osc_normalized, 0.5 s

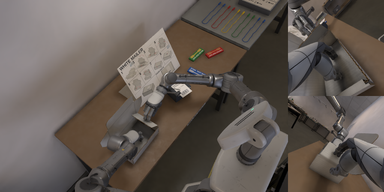R 560 -138 100, 1 53 -85, 1 85 53, 49, tips 13 18 134, 25 83 135, 7 84 135, -11 43 71. L 563 22 19, 10 -2 -99, 7 100 -1, 58, tips 13 -16 134, 26 -91 135, 7 -89 135, -11 -44 70. Base. Camera 96 428 1376, 37 -43 -82, -81 -58 -7

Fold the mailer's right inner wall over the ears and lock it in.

[0.019, 0.204, -0.154, -0.327, 0.020, -0.009, 0.04, 0.000, 0.000, 0.000, 0.000, 0.008, -0.001, 0.000, 0.000, 0.000, 0.000, 0.000, 0.000, 0.001, 0.003, -0.001, 0.000, 0.000, 0.000, -0.16, 0.000, 0.000, 0.000, 0.000, 0.000, 0.000, 0.000, 0.000, 0.000, 0.000, 0.000, 0.000, 0.000, 0.000, 0.000]
